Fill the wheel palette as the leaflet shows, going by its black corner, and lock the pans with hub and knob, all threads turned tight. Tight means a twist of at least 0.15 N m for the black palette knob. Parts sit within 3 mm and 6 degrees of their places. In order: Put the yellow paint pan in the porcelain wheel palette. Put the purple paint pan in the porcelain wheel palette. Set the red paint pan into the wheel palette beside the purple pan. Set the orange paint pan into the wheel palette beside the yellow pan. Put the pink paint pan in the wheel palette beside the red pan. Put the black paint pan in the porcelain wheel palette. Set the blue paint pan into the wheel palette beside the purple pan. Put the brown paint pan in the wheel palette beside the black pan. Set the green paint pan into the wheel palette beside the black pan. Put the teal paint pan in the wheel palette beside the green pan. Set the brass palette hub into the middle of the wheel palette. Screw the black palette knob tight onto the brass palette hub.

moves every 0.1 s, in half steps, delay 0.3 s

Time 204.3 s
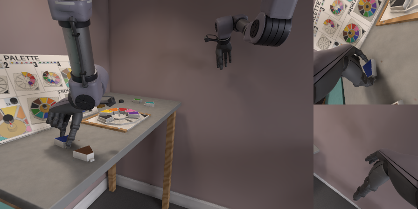C515 R589512513517599500525496597096t515488623i526605624m505606625r484606622l460602603e590478409 L434567386477595480573504432029t515484625i523424626m505457574r489460566l473462559e467452339

Lt501492498i499512497m500500497r500500497
Li499509498m500500497r500500497l500500497
L500496502t502487498i499511498m500500497r500500497
L500472502m500500497r500500497l500500498
L500442500m500500497r500500497l500500498
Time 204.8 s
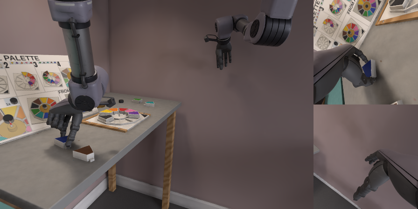C515 R589512512517599499525496597096t515488623i526605624m505606625r484606622l460602603e590478409 L434567386477595480573504432028t514485624i523427625m505457572r489460563l473462558e467452339

L502414502500502500500t502488499m500500497r500499497l500500498
L504400511500504500500
L516416535500514502500m500500497r500499498l500499498
L532448562502526502500
L547476590504536501500m500499497r500499498l500499498
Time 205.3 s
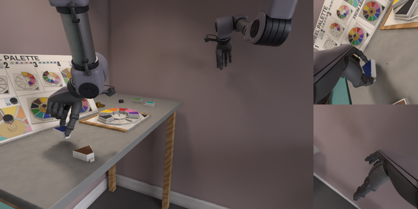C515 R589512512517599499525496597096t515488623i526605624m505606625r484606622l460602603e590478409 L434552387477595480573503432028t515484624i523427625m505457567r488459559l473462554e466441330

L554492607504546501500
L558500618504554501500
L558502618504558501500m500499499r500499499l500499499
L559500612504560501500
L557500603504560499500
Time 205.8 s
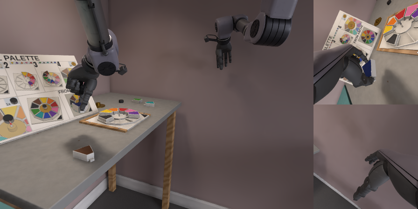C515 R589512512517599499525496597096t515488623i526605624m505606625r484606622l460602603e590478409 L444542409471595490548505413028t515484624i523427625m505456563r488458556l473461552e471446332

L544500583504552499500
L535500565504546499500
L530500550502540498500
L525498545502536498500
L525500543504536499500
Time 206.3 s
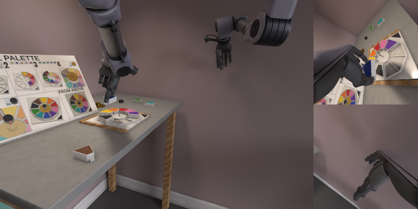C515 R589512513517599500525496597096t515488623i526605624m505606625r484606622l460602603e590478409 L458543436470595509498508400028t515484624i523427625m505455563r488457555l472460551e475456341

L526500539502540498500
L530500540502546498500
L531500542502558498500
L535502541503570496500
L535500533503582494500
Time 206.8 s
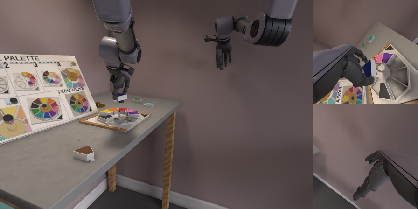C515 R589512512517599500525496597096t515488623i526605624m505606625r484606622l460602603e590478409 L466543448477595521463512408028t515484624i523427625m505455563r488457555l472460551e476461347

L533500518503594494500
L523500494501602492500
L517502475499604492500
L506516456497594491500
L501536447497578493500
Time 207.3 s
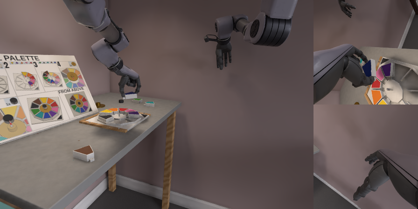C515 R589512512517599500525496597096t515488623i526605624m505606625r484606622l460602603e590478409 L476543457500594534412515456028t515484624i523427625m505455563r488457555l472460551e451464362

L497564457497552495500
L499582473496526497500
L500568488496512499500
L499542496
L496520497
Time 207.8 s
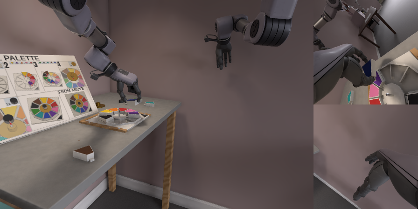C515 R589512512517599500525496597096t515488623i526605624m505606625r484606622l460602603e590478409 L478553447526593525405521522028t515484624i523427625m505455563r488457555l472460551e450470377

hold
hold
hold
hold
L500504498500498498500
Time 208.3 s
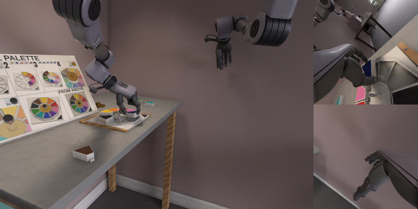C515 R589512512517599499525496597096t515488623i526605624m505606625r484606622l460602603e590478409 L478561446527594523405521525028t515484624i523427625m505455563r488457555l472460551e452472380

L500508498501498496500
L498510498
L498510500
L498508502502500502500
L496506501503500509500
L500506498505500515500
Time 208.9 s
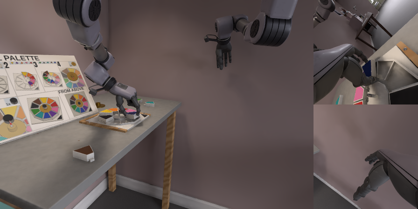C515 R589512513517599499525496597096t515488623i526605624m505606625r484606622l460602603e590478409 L478562445528593523405522524028t515484624i523427625m505455563r488457555l472460551e453472382

L507508497508500522500
L507508497507500519500
L504506499506500513500
hold
hold
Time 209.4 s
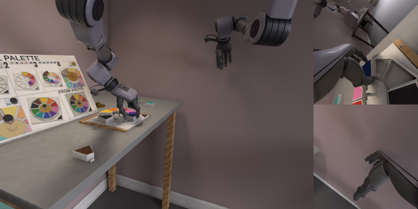C515 R589512512517599499525496597096t515488623i526605624m505606625r484606622l460602603e590478409 L478564445516595528404509525028t514484624i523426625m505455563r488457555l472460551e457473377

L500502500t502492499i499510498
Lt501497500i500504500
Lt500501500i500499500
hold
L500500500t500501500i500499500
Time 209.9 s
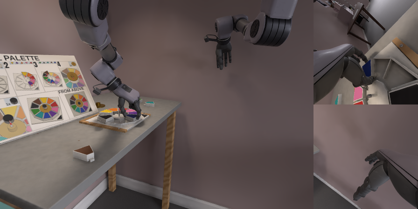C515 R589512513517599499525496597096t515488623i526605624m505606625r484606622l460602603e590478409 L478565445512595529403505525029t514484624i523426626m505455563r488457555l472460551e459473376

L500496500
L500486500t500503500i500498500
L500472500t501507500i501493500m500501503r500501503l500501502
L499458496t501509500i501490500m500501507r500501505l500501504
L496450489498502500500t501510500i501489500m500502507r500501505l500501504
L488458463496504501500t500506500m500500506r500501506l500501505
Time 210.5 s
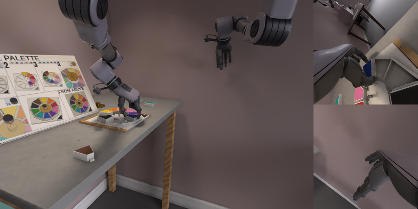C515 R589512513517599499525496597096t515488623i526605624m505606625r484606622l460602603e590478409 L479563445512595529403505525033t514487624i523423626m505455563r488457555l472460551e457472374

L481474438493508503500t500502500m500500505r500501505l500501504
L474488408489512504500r500501504l500501504
L469496389487516506500m500500502
L465500378486518508500
L465502378486516508500r500500501
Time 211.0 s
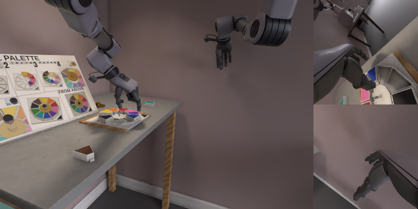C515 R589512512517599499525496597096t515488623i526605624m505606625r484606622l460602603e590478409 L476553435512596525404504529048t515497624i524411626m505457573r489459564l473462558e450464363

L465502378486516508500
L466500380486516508500
L465500376486518510500
L467502378488518510500
L472506394490514508500
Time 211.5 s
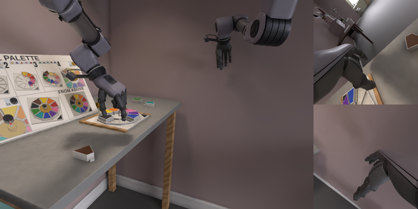C515 R589512513517599499525496597096t515488623i526605624m505606625r484606622l460602603e590478409 L466553402508599511410502543048t515497624i524411626m505457574r489460566l473462560e443451349

L475514410490512508500
L484524442493508505500
L493530468495504503500
L498524489
L500516498
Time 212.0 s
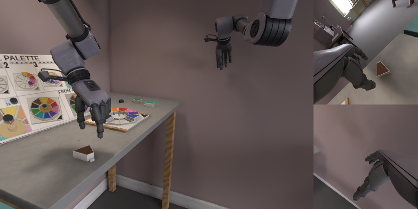C515 R589512512517599499525496597096t515488623i526605624m505606625r484606622l460602603e590478409 L458555373501600501416500555048t515497624i524411626m505457574r489460566l473462560e444443340

hold
hold
hold
L500516500t500497500i500503500
L500532502t500493500i499506500
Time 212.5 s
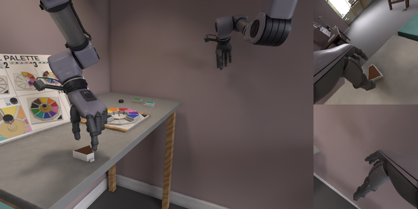C515 R589512513517599499525496597096t515488623i526605624m505606625r484606622l460602603e590478409 L457560370500600500417500555048t515497624i524411626m505457574r489460566l473462560e447446341

L500532502t500490500i499509500
L500524502t500489500i499510500
L500516500t500490500i499511500
L500510500t500492500i500505500
Lt500504500i500501500
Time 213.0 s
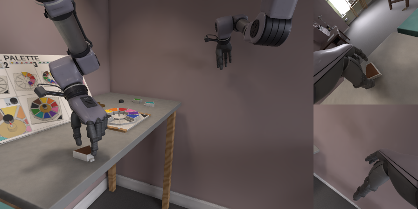C515 R589512513517599500525496597096t515488623i526605624m505606625r484606622l460602603e590478409 L457565371500600500417500555036t515488624i524419626m505457574r489460566l473462560e450451344

Lt501500500i500505499r500500499l500500499
Lt501495499i499510498m500500497r500500497l500500498
Lt500490499i499511498l500500497
Lm500500497r500500497
L500498500t501488498i499512498m500500497r500500497l500500498
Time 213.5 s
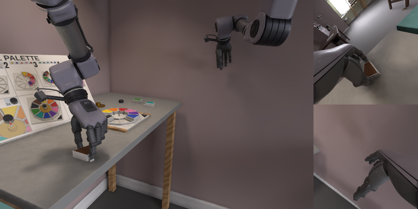C515 R589512512517599499525496597096t515488623i526605624m505606625r484606622l460602603e590478409 L457567371500600500417500555029t515485625i523426626m505457574r489460566l473462559e451452345

L500484500m500500497l500500498
L500466500m500500497r500500497l500500498
L499448504m500500497l500500498
L498440512500496500500m500500497r500499497l500499498
L496452536502486502500
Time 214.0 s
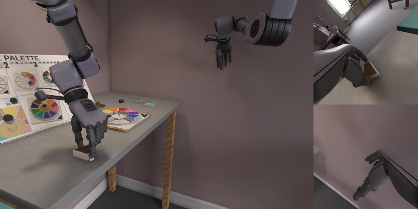C515 R589512513517599499525496597096t515488623i526605624m505606625r484606622l460602603e590478409 L457565371500600500417500555028t514484624i523427626m505456568r489460561l473462555e449449343

L492470566504476503500t503488499m500500497r500499498l500499498
L489486598503466505500
L485496619503458507500
L486500627505454507500m500499499r500499499l500499499
L487502630505454507500
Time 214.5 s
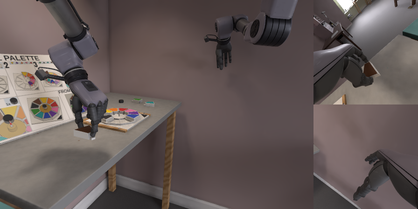C515 R589512512517599499525496597096t515488623i526605624m505606625r484606622l460602603e590478409 L456553381498600501410497544028t515484624i523427626m505456564r488458557l473461552e438443345

L486502627503454507500
L486500627503454509500
L485500629503454509500
L488502628501454508500
L489508610501460508500
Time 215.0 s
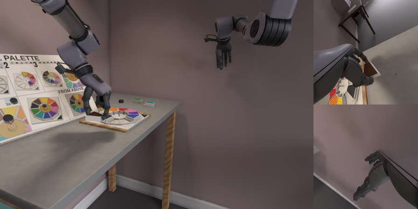C515 R589512512517599500525496597096t515488623i526605624m505606625r484606622l460602603e590478409 L452553416490600501401490503028t515484624i523427626m505455562r488457556l472460551e434452359

L490516592501468508500
L495528562499478504500
L499534530500488502500
L498530510
L500518502
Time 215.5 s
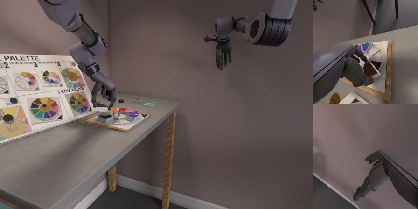C515 R589512513517599500525496597096t515488623i526605624m505606625r484606622l460602603e590478409 L448555446484599496407484467028t515484624i523427626m505455562r488457556l472460551e441465374

L500508500
hold
hold
hold
hold
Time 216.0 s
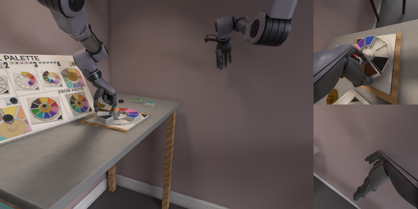C515 R589512512517599499525496597096t515488623i526605624m505606625r484606622l460602603e590478409 L448561448484599495408483464028t515484624i523427626m505455562r488457556l472460551e444467377

L500502500502500500500
L500506502502500498500
L500510502
L502510502
L504508499503500496500
L504506499503500492500
L496508499503500484500
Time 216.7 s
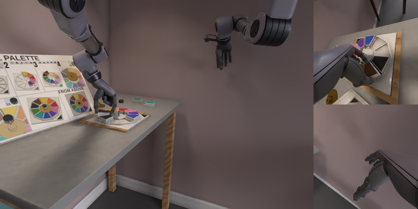C515 R589512513517599499525496597096t515488623i526605624m505606625r484606622l460602603e590478409 L448563448484599496408484463028t515484624i523427626m505455562r488457556l472460551e445468378

L494508499506500477500
L492506499505500481500t501488499l500499500
L494504499502500488500
L498502500501500494500
hold
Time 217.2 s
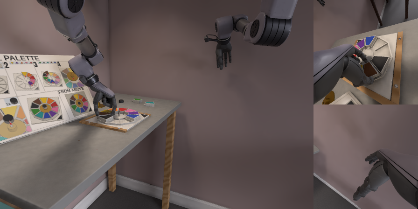C515 R589512513517599500525496597096t515488623i526605624m505606625r484606622l460602603e590478409 L448565448497600500407497463028t515484624i523427626m505455562r488457556l472460551e440466381

hold
L500502500
Lt501491499i499509499
Lt500497500i500503500
L500500500t500501500i500500499
Li500500499
Lt500501500i500499500
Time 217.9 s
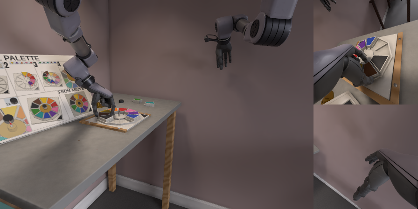C515 R589512512517599499525496597096t515488623i526605624m505606625r484606622l460602603e590478409 L448565448501600501407501463029t514484625i523426626m505455562r488457556l472459551e439466381

Lt500501500
L500496500t500503500i500497500
L502484500t501507500i501493500m500501503r500501503l500501502
L500470500t501508500i501490500m500501506r500502506l501502505
L497458504t500509500i501489500m500500507r500502506l501502506
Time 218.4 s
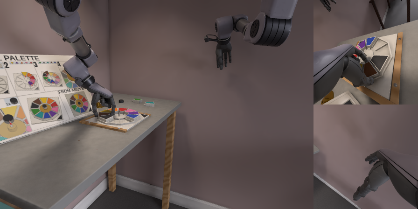C515 R589512513517599499525496597096t515488623i526605624m505606625r484606622l460602603e590478409 L448565448501600501407501463032t514487625i523424626m505455562r488457556l472459551e439466381

L496450510t500508500i501491500m500500506r500501505l500502505
L495460528t500505500m500500505r500501504l500501503
L492476543500502500500i500497500m500500504r500500503l500500502
L490488557500504500500
L488496557r500500501l500500501
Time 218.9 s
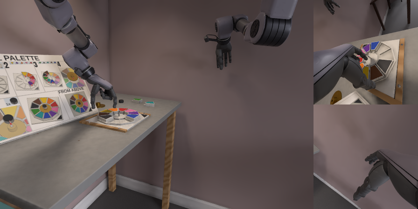C515 R589512512517599499525496597096t515488623i526605624m505606625r484606622l460602603e590478409 L447554451501600501407501463051t515499625i524409626m505456571r489460564l473462558e433461378

L490500543500502500500
L494500521
L499500508
hold
hold
